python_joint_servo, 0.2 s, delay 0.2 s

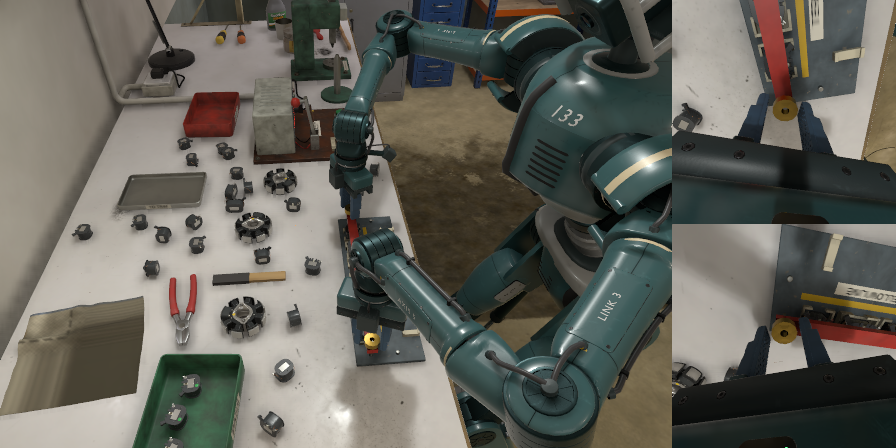R joints 87 47 -105 112 -99 75 -135, 406 -182 855, 0 0 -100, -38 93 0, 35. L joints 73 45 -88 112 75 -86 134, 406 171 856, 0 1 -100, -92 39 1, 36. Torso joints 387. Base. Camera 504 659 1568, -6 -74 -67, -100 8 -1
right.servo_j([1.516, 0.813, -1.834, 1.963, -1.727, 1.307, -2.354])
right.gripper.move(0.035)
left.servo_j([1.277, 0.792, -1.542, 1.953, 1.309, -1.492, 2.341])
left.gripper.move(0.036)
torso.move(0.387)
base.move(0.000, 0.000, 0.000)

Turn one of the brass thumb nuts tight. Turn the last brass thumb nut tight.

right.servo_j([1.515, 0.813, -1.833, 1.962, -1.727, 1.307, -2.355])
right.gripper.move(0.000)
left.servo_j([1.277, 0.791, -1.542, 1.952, 1.309, -1.493, 2.341])
left.gripper.move(0.000)
